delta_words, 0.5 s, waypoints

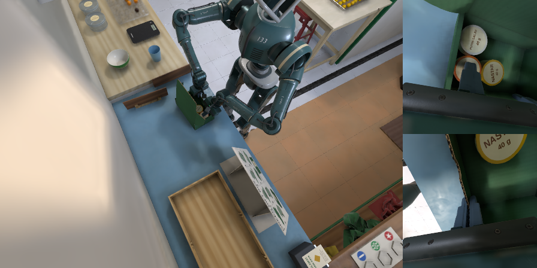R -22 1074 711, -4 99 9, -83 1 -56, 3. L 13 1060 560, -48 87 -9, -53 -21 82, 0. Base. Camera 1129, 0 93 37, 100 0 0

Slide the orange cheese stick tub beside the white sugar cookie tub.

R right 0 tipaway 0 close 3 L left 9 down 7 away 14 tipaway 7 cw 1 tipleft 1 B500500500
